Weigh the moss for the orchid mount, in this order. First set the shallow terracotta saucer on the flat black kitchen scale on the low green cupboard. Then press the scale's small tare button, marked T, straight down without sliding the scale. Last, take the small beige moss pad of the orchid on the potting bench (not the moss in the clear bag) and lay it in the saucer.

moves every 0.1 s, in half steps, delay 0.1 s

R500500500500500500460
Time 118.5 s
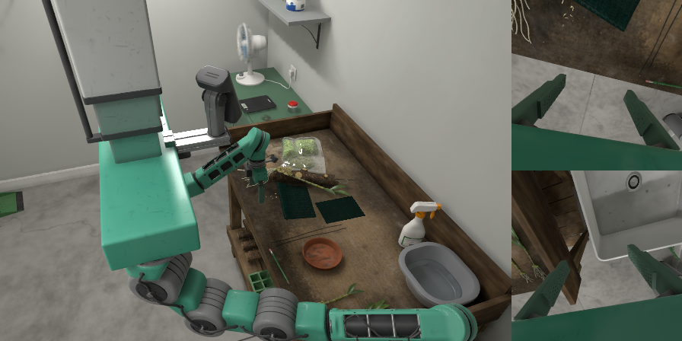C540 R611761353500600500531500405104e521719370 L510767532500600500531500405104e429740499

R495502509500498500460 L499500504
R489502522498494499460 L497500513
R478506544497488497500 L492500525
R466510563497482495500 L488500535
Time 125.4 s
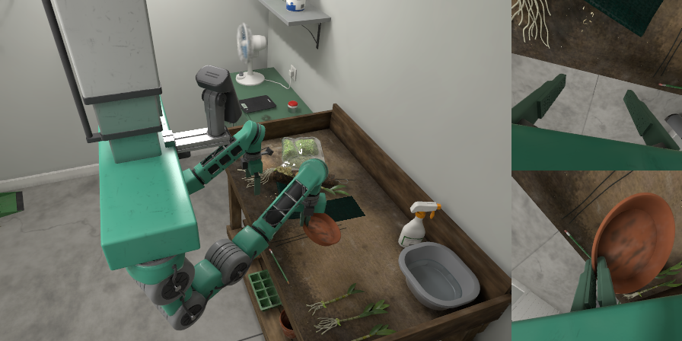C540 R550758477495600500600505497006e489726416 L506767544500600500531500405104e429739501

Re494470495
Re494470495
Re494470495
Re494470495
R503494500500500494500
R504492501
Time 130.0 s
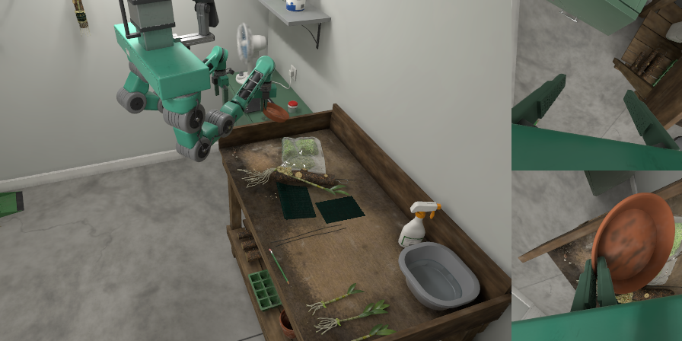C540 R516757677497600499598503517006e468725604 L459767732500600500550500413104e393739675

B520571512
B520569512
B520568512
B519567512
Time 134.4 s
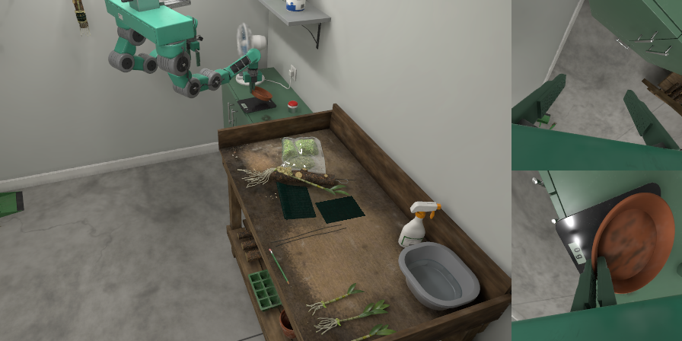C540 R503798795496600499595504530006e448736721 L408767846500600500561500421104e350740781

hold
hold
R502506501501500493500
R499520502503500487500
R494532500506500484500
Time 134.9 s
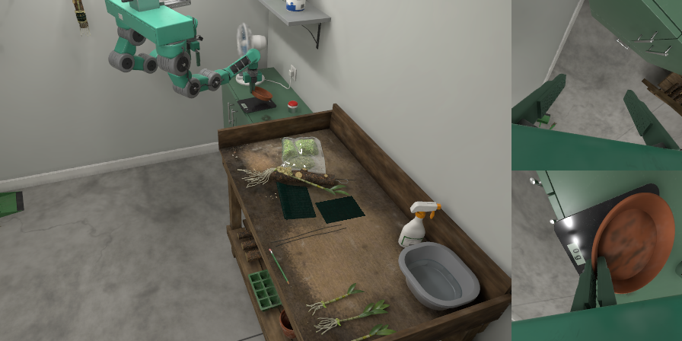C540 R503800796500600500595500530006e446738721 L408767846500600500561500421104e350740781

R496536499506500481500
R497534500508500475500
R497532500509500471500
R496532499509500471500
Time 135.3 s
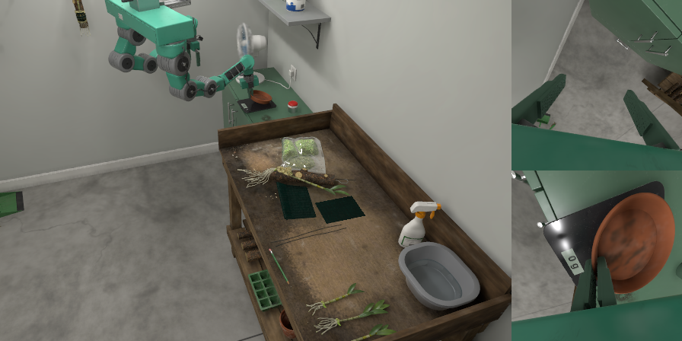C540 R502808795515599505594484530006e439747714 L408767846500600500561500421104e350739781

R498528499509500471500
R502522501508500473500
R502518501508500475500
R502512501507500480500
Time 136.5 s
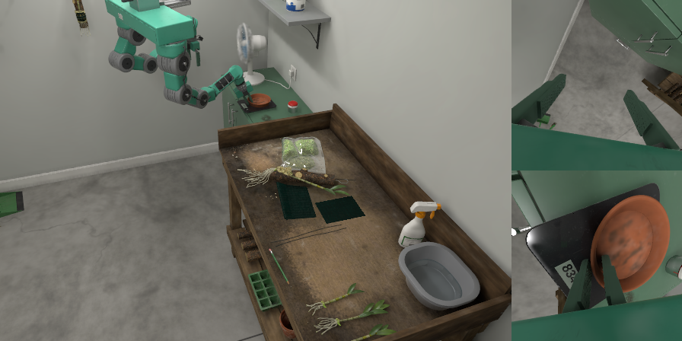C540 R502816796538592512588460527019e430755706 L408767846500600500561500421104e350740781

R493492496
R488476495
R484456494
R484450488500502503481
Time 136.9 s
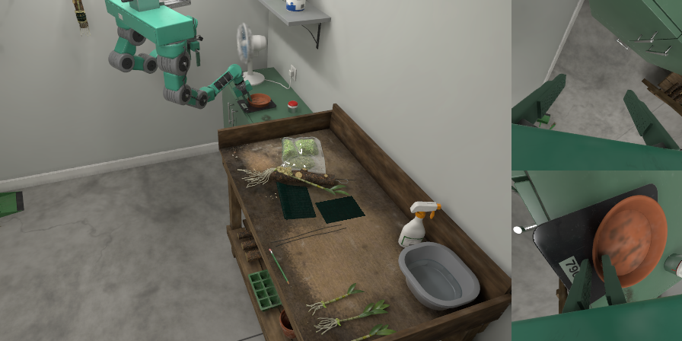C540 R500811795538592512588460527019e429755705 L408767846500600500561500421104e350740781

R486466480498504511500
R489488470496508520500
R494500461492512527500
R493504454491514532500
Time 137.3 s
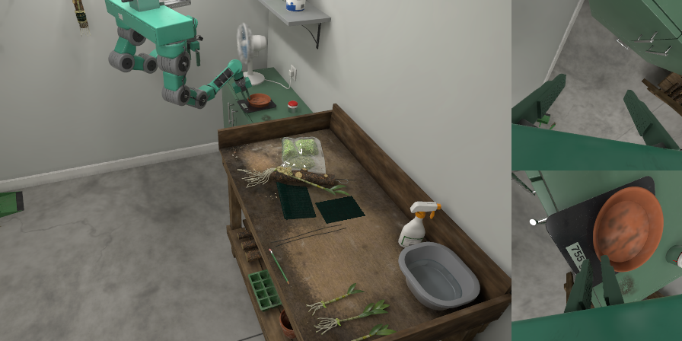C540 R497807789527596508593472524008e430754704 L408767846500600500561500421104e350740781

R494506452492514533500
R494506452494514532500
R493510462494512529500
R495516472494508522500
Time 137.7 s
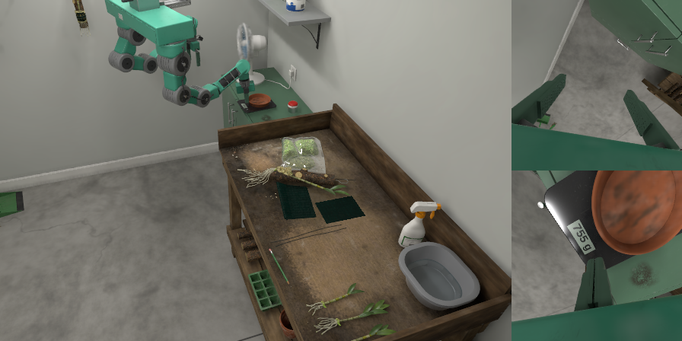C540 R496808780505600502599495515000e434751704 L408767846500600500561500421104e350740781

R496530483495504512500
R498542490499502504500
R498540496
R501530498
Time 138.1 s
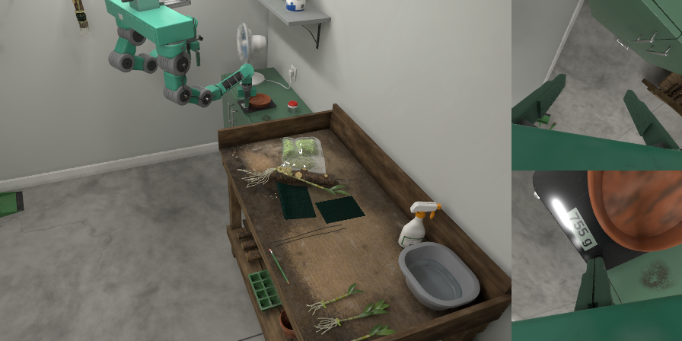C540 R496816777500600500599500513000e435753704 L408767846500600500561500421104e350740781

R502522501
R502520501
R500510500
hold
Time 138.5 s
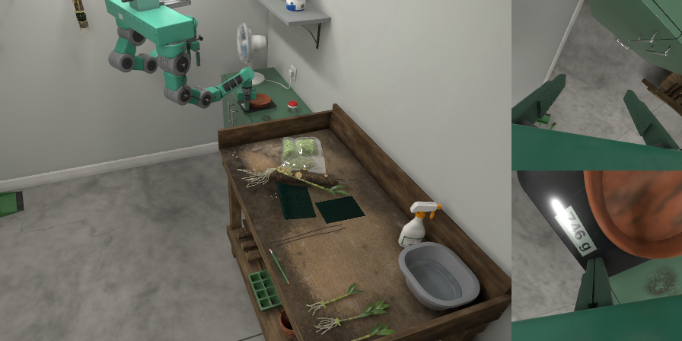C540 R496819777500600500599500513000e436753704 L408767846500600500561500421104e350740781

hold
R500490500
R500470497500500500540
R504442490500502500540
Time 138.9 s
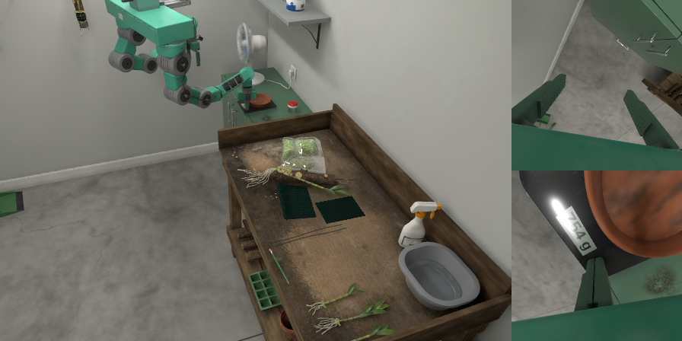C540 R496817777500600500599500513000e436753704 L408767846500600500561500421104e350740781

R508422478500504500540
R513416458500508500540
R514414438500510500540
R518414428499512502540
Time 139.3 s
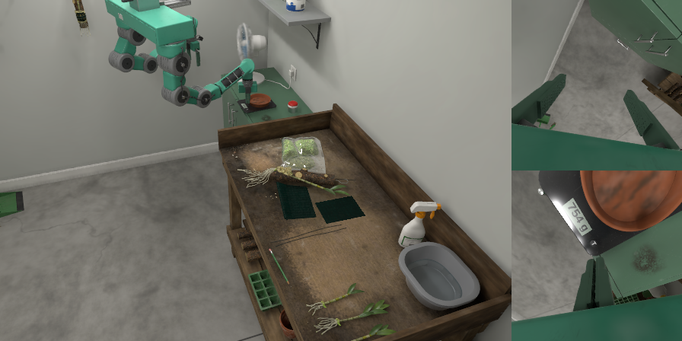C540 R498799769501600501600499508009e434750700 L408767846500600500561500421104e350739781

R519414426499512502540
R520414425499512502540
R520418422499510502500
R521428418497512500500
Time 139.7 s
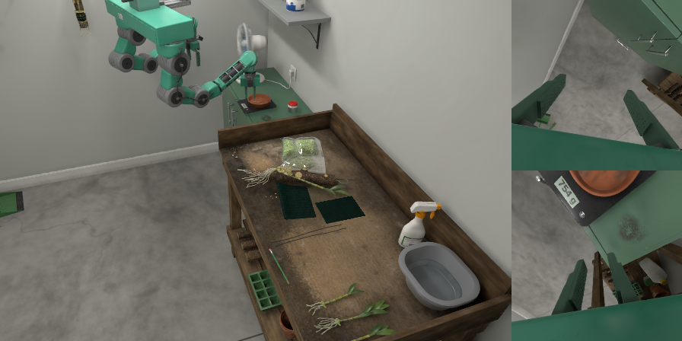C540 R502782754500600501600500500045e433746694 L408767846500600500561500421104e350739781

R522434411497512500500
R524444402499514502500
R527452399499514502500
R528464395499514502500
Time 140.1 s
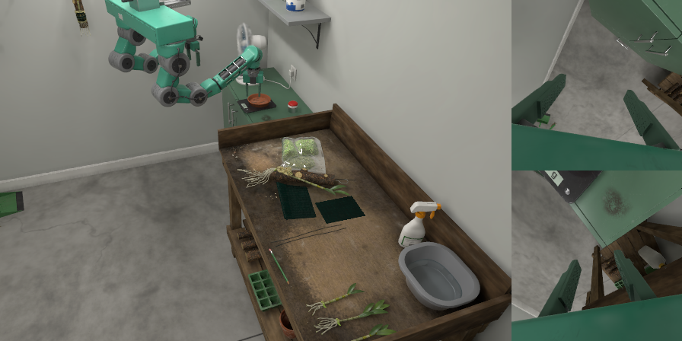C540 R507770734500600501600500491058e431740688 L408767846500600500561500421104e350739781

R527476393499514502500
R526486390497516500500e494494476
R528492389498514499500e497500479
R529498390500514500500
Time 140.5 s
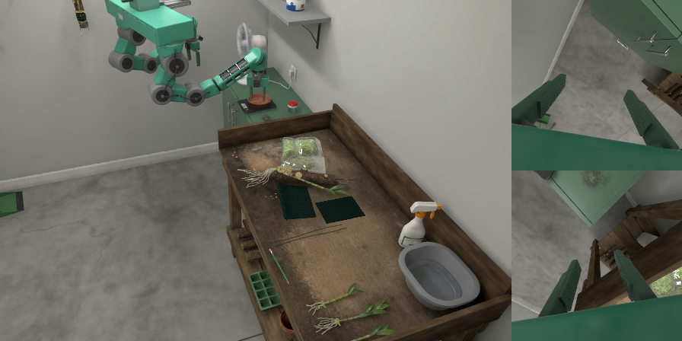C540 R512766715500600501598500481058e430738684 L408767846500600500561500421104e350740781

R528500389499514502500
R528500389497514500500
R529500390498514499500
R529500390498514499500
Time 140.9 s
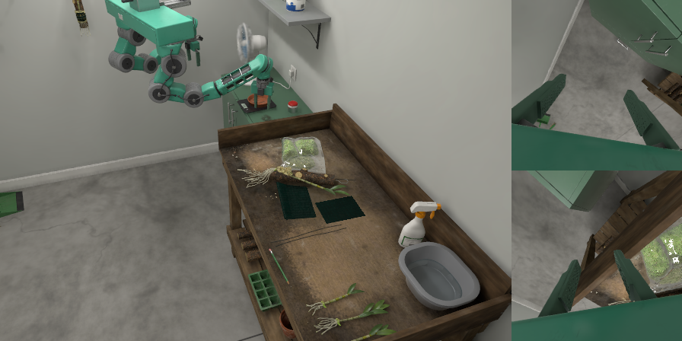C540 R519766689500600501596500471058e432737679 L408767846500600500561500421104e350740781

R529500390498514499500
R528500389500514500500
R528500392500514500500
R528502392497514500500
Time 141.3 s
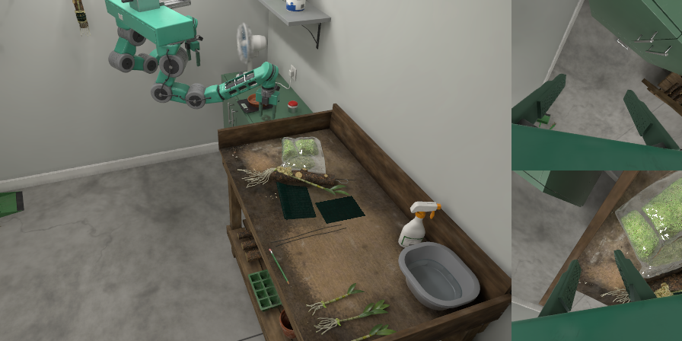C540 R525766669500600501593501462058e436737676 L408767846500600500561500421104e350740781

R529504390497514500500
R529506390498514499500
R528508392498512499500e536490465
R528514392498510499500e536486462
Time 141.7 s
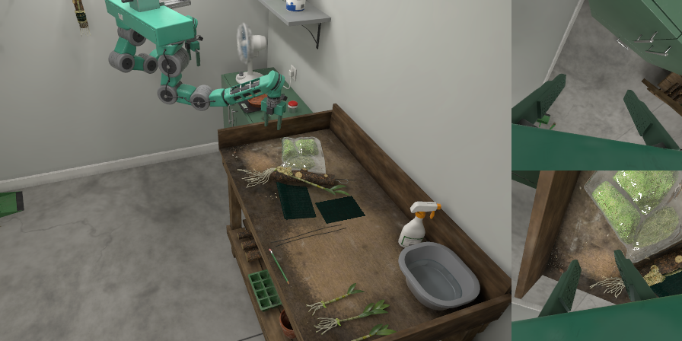C540 R531767643499600501588501452058e446735668 L408767846500600500561500421104e350740781

R528518392498508499500
R529522393
R529524393498502499500
R529528393
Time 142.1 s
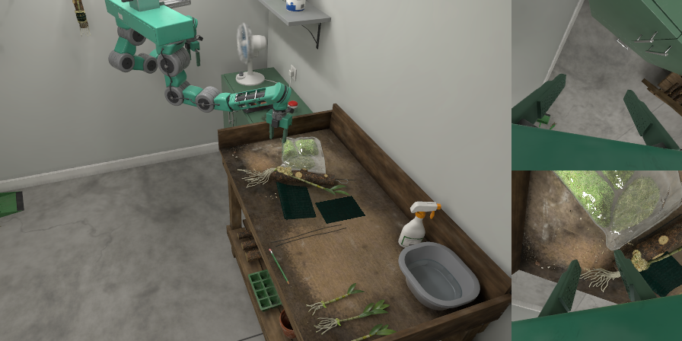C540 R537772621499600501586501449058e454733658 L408767846500600500561500421104e350739781

R528532397
R526530406
R523528419
R518522439
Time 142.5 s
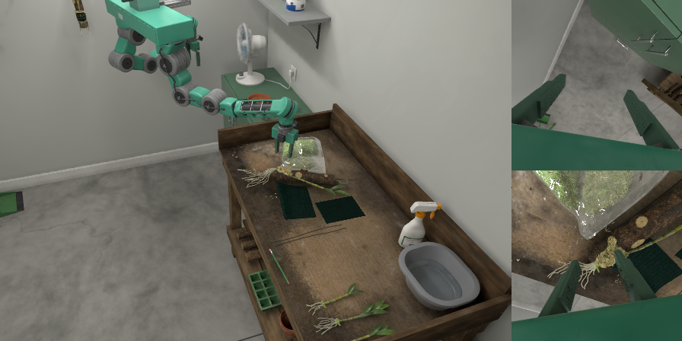C540 R542778601499600501586501449058e462730648 L408767846500600500561500421104e350739781

R513516461
R507508482
hold
hold
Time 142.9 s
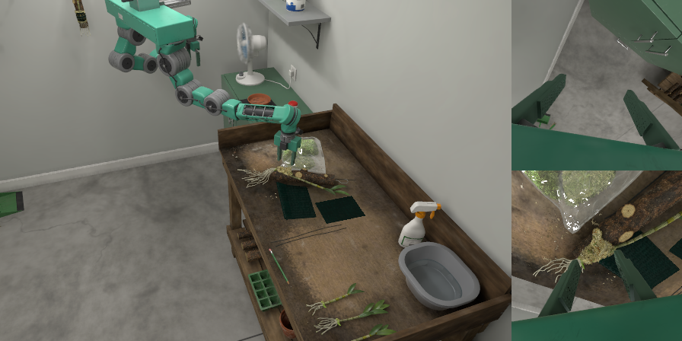C540 R544780596500600500586500449058e464728645 L408767846500600500561500421104e350739781

hold
R504516501
R506532502
R503546505
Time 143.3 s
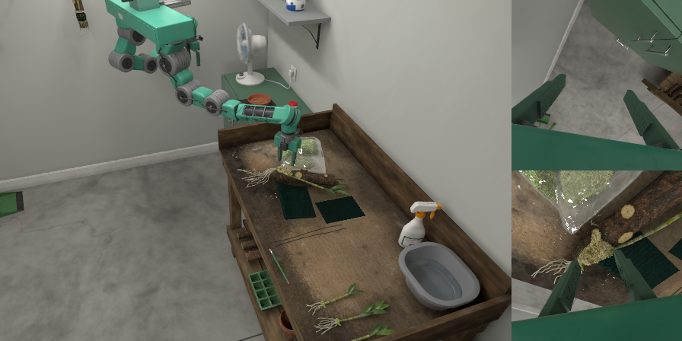C540 R544783596500600500586500449058e464730645 L408767846500600500561500421104e350739781

R503546503
R502544501
R503534500500500500460
R500522500
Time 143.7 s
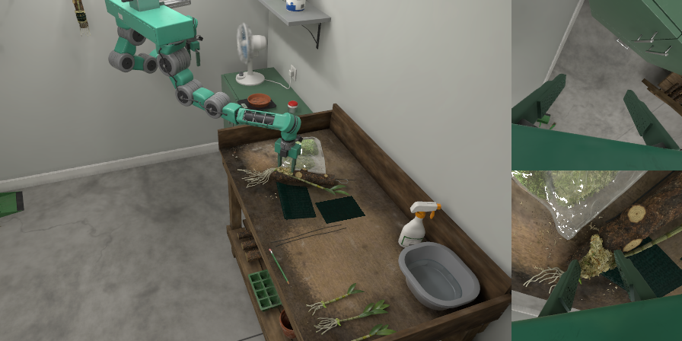C540 R545792596500600500586500449058e464733646 L408767846500600500561500421104e350739781

R500512500
R500506500
R500506500
hold
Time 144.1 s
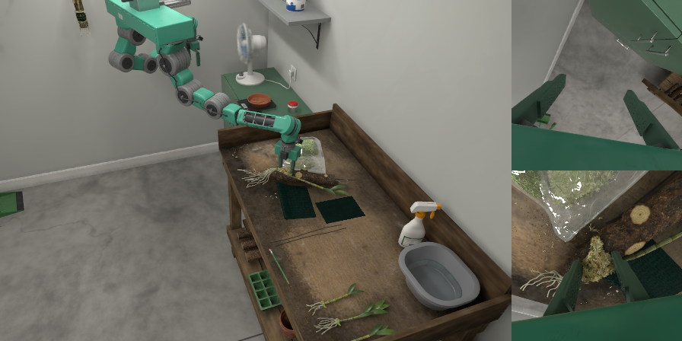C540 R545793596500600500586500449041e464733646 L408767846500600500561500421104e350739781

R500506500
R500504500
hold
hold
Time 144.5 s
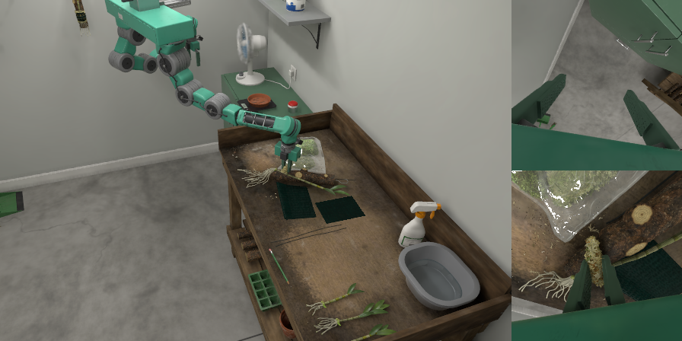C540 R545794596500600500586500449018e464734646 L408767846500600500561500421104e350739781

hold
hold
R498500499
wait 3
R500484500
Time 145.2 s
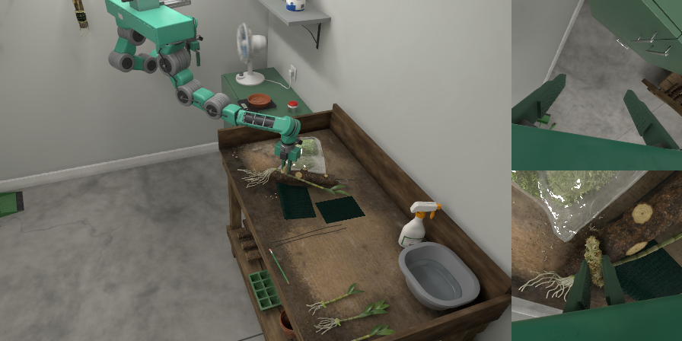C540 R545794596500600500586500449018e464734646 L408767846500600500561500421104e350739781

R499468502
R501448508
R499440523
R495436549
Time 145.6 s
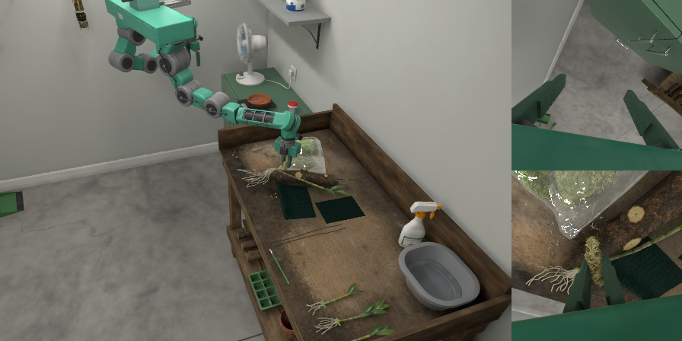C540 R544785598500600500586500449018e464732647 L408767846500600500561500421104e350739781

R489442570
R489450580
R490458576
R491470559
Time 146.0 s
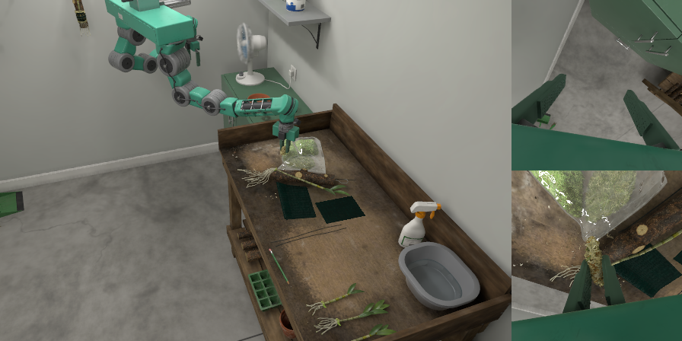C540 R542774613500600500586500449018e460733654 L408767846500600500561500421104e350739781

R494480540
R497492521
hold
hold
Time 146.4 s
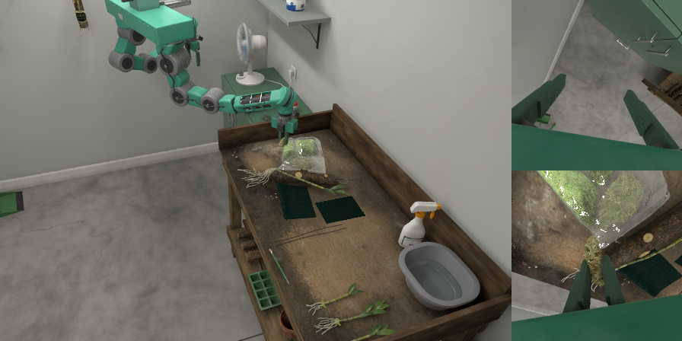C540 R542771619500600500586500449018e458732656 L408767846500600500561500421104e350739781

hold
R497498516
R494494537501500498500
R492492564
R489490586503502500500
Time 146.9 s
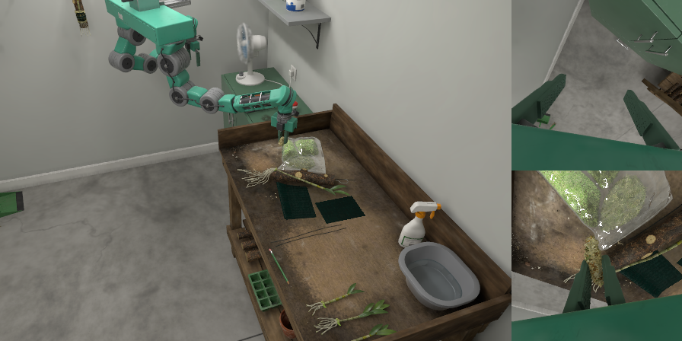C540 R541770624501600500586500449018e456734660 L408767846500600500561500421104e350739781

R487490603504502498500
R485490612504502498500
R484492616504502498500e467508541
R484492619
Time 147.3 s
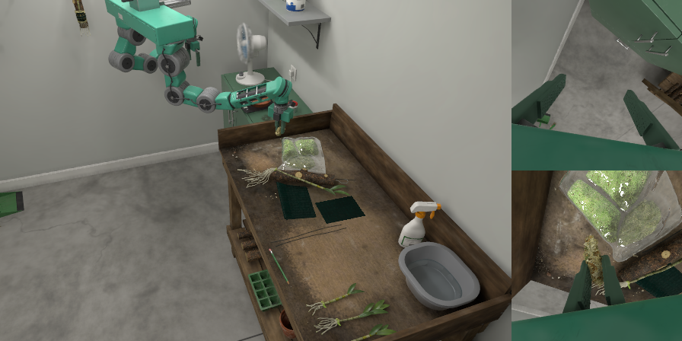C540 R538769642502600502585500448018e451736666 L408767846500600500561500421104e350739781

R484494616504502498500
R484498619
R486498617504500498500
R486500617504500498500
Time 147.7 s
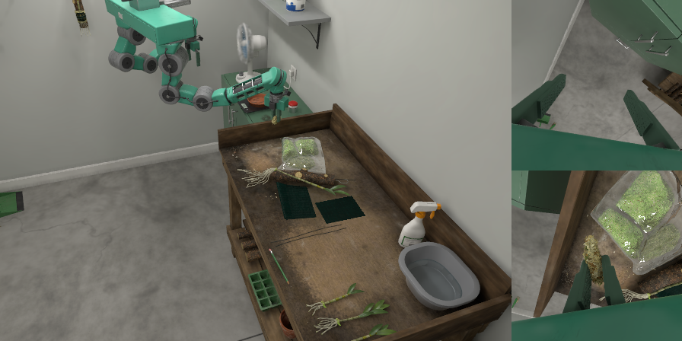C540 R534767669503600504585499447018e444740675 L408767846500600500561500421104e350739781

R484500616506502500500
R484500616
R485498614503502500500
R484500616504500498500
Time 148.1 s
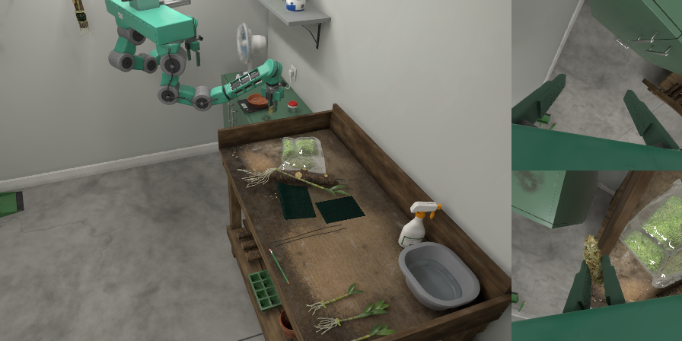C540 R531767693504600506584500446018e442742681 L408767846500600500561500421104e350739781

R484500616504500498500
R484500616504502498500
R484500616504502498500
R484502616504502498500
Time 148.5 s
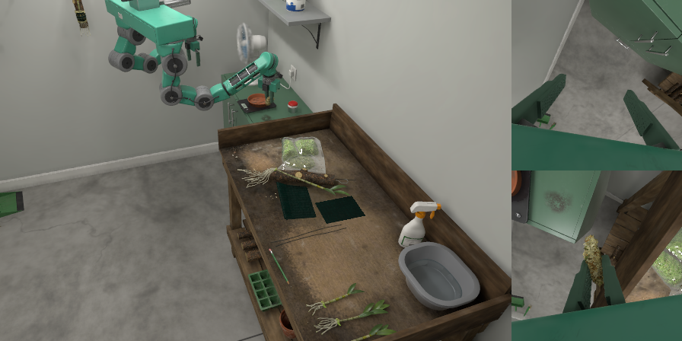C540 R527767718506599508583500445018e443745687 L408767846500600500561500421104e350739781

R484506616504500498500
R485510614504500498500
R485516614504502498500
R485520614504502498500
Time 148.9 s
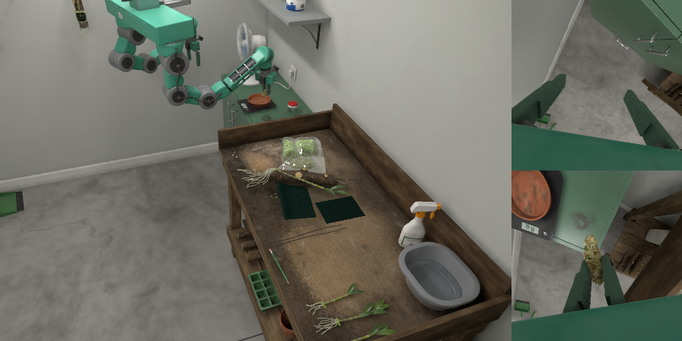C540 R524769742507599510583500444018e445748696 L408767846500600500561500421104e350739781

R485526612
R485532609503500497500
R485538609
R485544609504500498500
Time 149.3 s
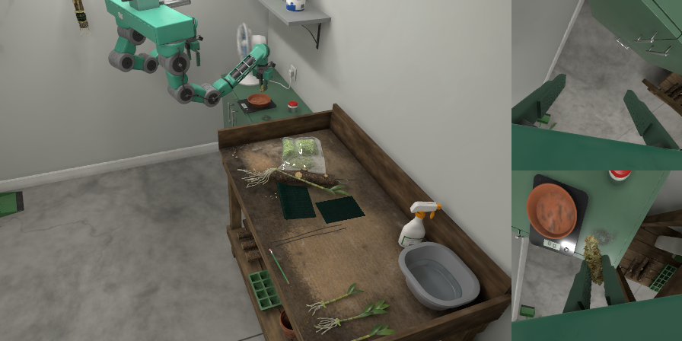C540 R521774762508599511583500444018e447749703 L408767846500600500561500421104e350739781

R486546604504502498500
R487550603
R487554600503500497500
R489560591504500498500
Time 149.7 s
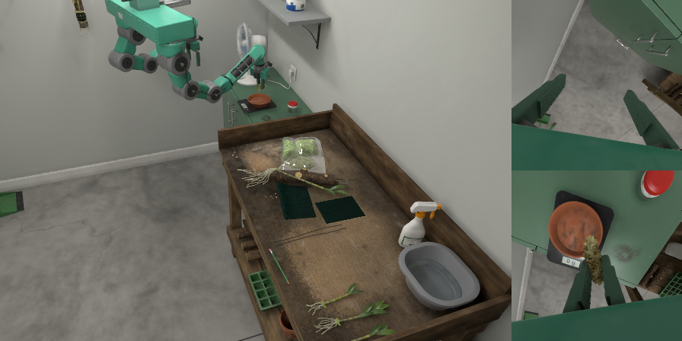C540 R517785787509599513582500443018e449748715 L408767846500600500561500421104e350739781

R492570567
R496574541
R499564520
R500546506
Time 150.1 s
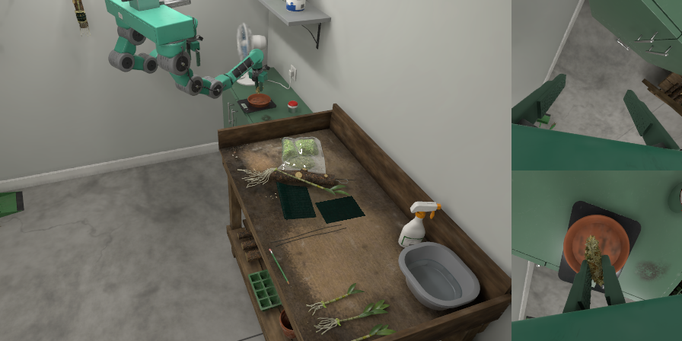C540 R515797799509599514582500443018e449747719 L408767847500600500561500421104e350739781

R501524498501500498500
R503510497
R503500500501500498500
hold
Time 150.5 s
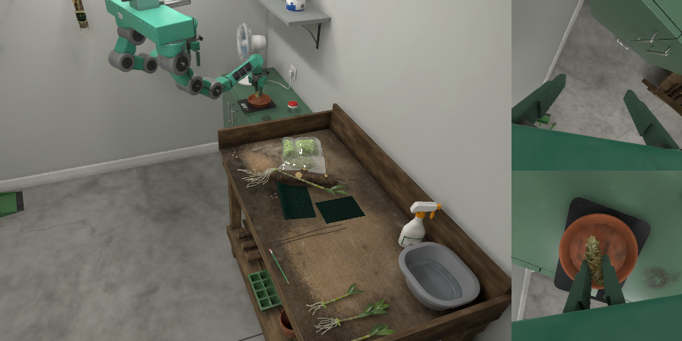C540 R516803800510599514582500443018e448748719 L408767846500600500561500421104e350739781

hold
R500512500
R500524503
R499534502
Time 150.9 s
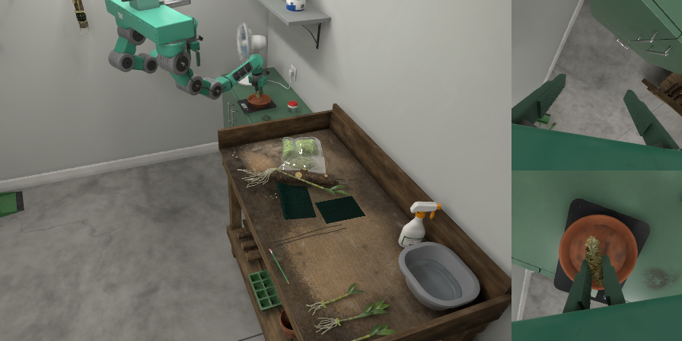C540 R516805800510598514582500443018e448748719 L408767846500600500561500421104e350739781

R500536503
R502536501
R500526503500500500540
R500516500500500500540
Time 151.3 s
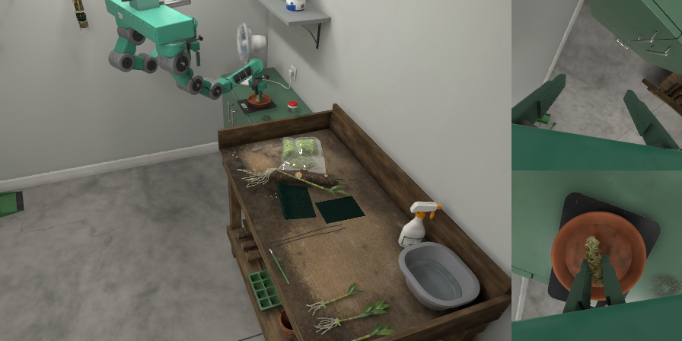C540 R516812801510598514582500443018e449748719 L408767846500600500561500421104e350739781

R500510500500500500540
R500504500500500500540
R500500500500500500540
R500498500501500498540
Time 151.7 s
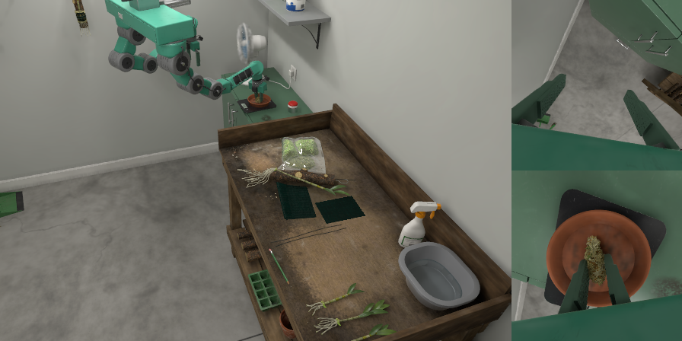C540 R516813801510599514582500443033e449748719 L408767846500600500561500421104e350739781

R500500500500500500540
R498502499500500500534
hold
hold
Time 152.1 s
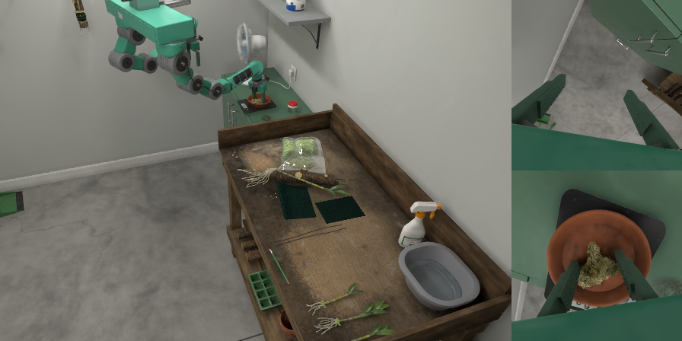C540 R516813801510598514582500443068e448749719 L408767846500600500561500421104e350739781

hold
R496506502
hold
R497506500500500500504
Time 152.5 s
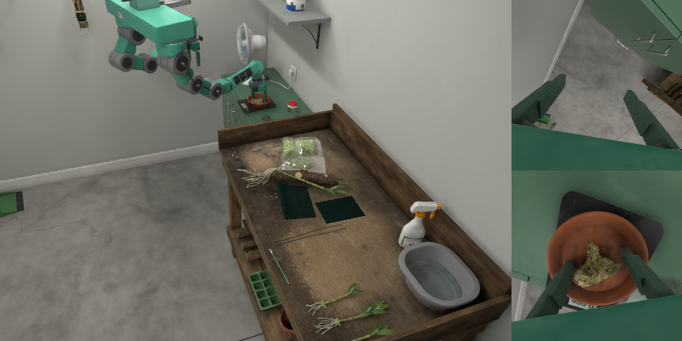C540 R516813801510598515582500443080e448749719 L409767846500600500561500421104e350739781

hold
hold
hold
R498504499
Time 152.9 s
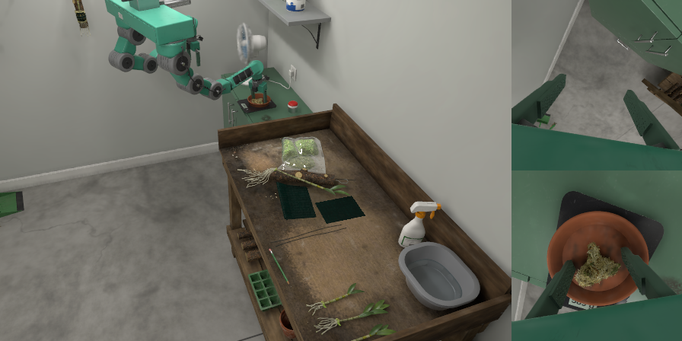C540 R516813801510598515582500443083e448749719 L408767846500600500561500421104e350739781

R498490499
R498472499
R497442497
R492420491500498500500
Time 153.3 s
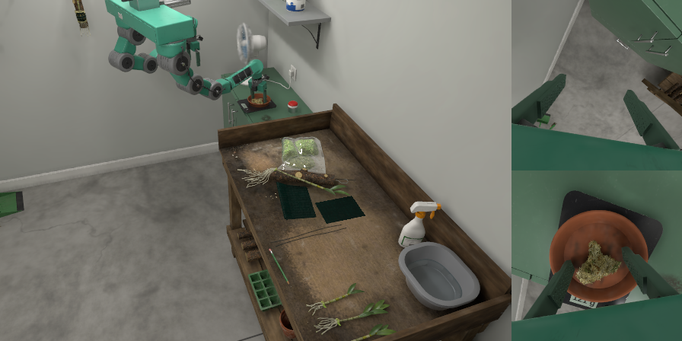C540 R515809801510598515582500443084e448749719 L408767846500600500561500421104e350739781

R477414472496490502500
R461416453493482505500
R447422438493478505500
R443428435492476503500
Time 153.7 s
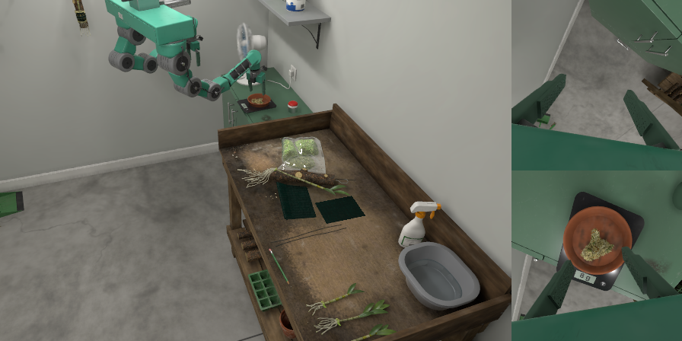C540 R510791794508599513587500450084e444751714 L408767846500600500561500421104e350739781

R446438437492478503500
R454444447493482505500
R466458460493486505500
R477472472495490503500
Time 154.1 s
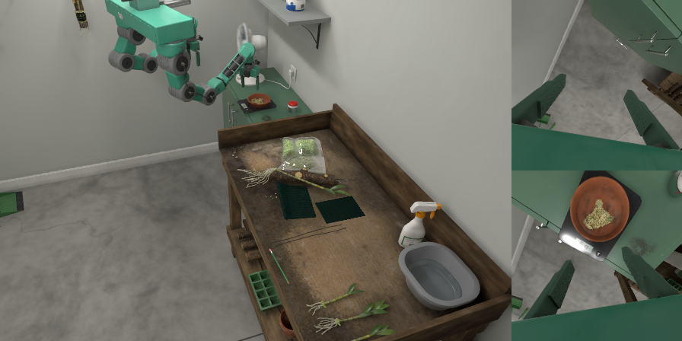C540 R500779782505599510593500463084e440751708 L408767846500600500561500421104e350739781

R488486487
R497496495
hold
R500500500
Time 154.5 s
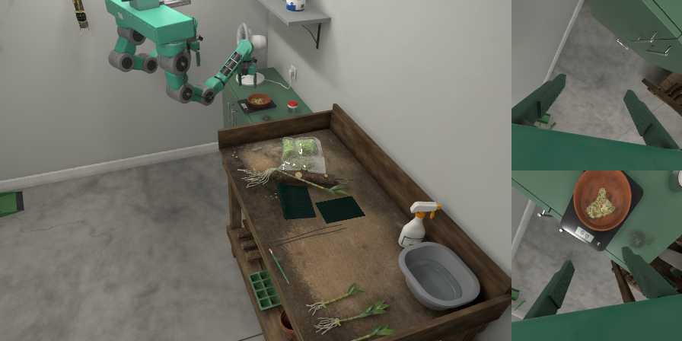C540 R497776779503600509594500466084e439751708 L408767846500600500561500421104e350739781

hold
hold
hold
hold
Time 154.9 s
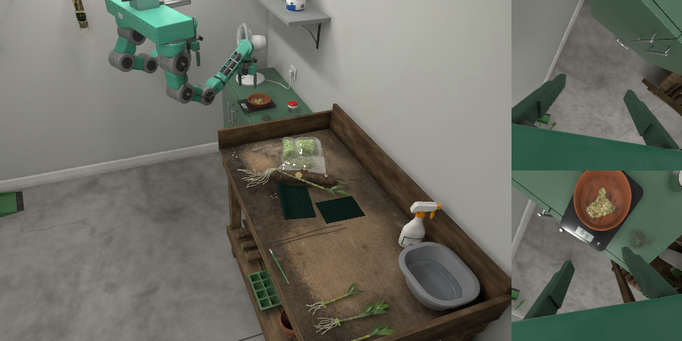C540 R497776779503600508594500466084e439751708 L408767846500600500561500421104e350739781

hold
hold
hold
